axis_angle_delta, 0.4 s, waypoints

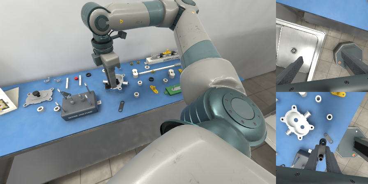R 454 -223 160, 1 0 -100, -99 15 -1, 22. L 451 475 306, 0 0 -100, 0 -100 0, 128. Base. Head -44 49. Camera 110 -53 526, 46 -45 -76, -70 -72 0

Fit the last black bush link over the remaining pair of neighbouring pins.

right position: -7.9 -15.2 -2.8; rotation: -0.03 0.09 -1.00 6.7; gripper: 0.0
left position: 0.0 -0.1 0.1; rotation: 0.97 -0.20 0.14 0.1
base: 0.0 0.0 0.0
head: 0.1 0.0
